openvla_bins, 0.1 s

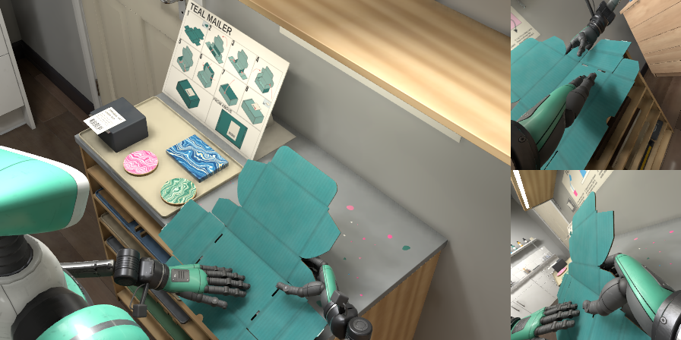R 74 225 1467, -87 -12 48, 41 -72 56, 63, tips 15 8 124, 21 87 126, 4 86 125, -12 86 122, -27 88 109. L -113 313 1525, 31 65 70, -94 29 15, 29, tips 56 -104 74, 27 -143 97, 5 -153 102, -16 -145 98, -39 -121 88. Base. Camera 2083, 1 -71 -70

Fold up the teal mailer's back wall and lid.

127 131 128 135 134 116 126 128 128 128 128 128 128 128 128 128 128 128 128 128 128 128 128 128 128 128 128 128 38 128 128 128 128 128 128 128 128 128 128 128 128 128 128 128 128 128 128
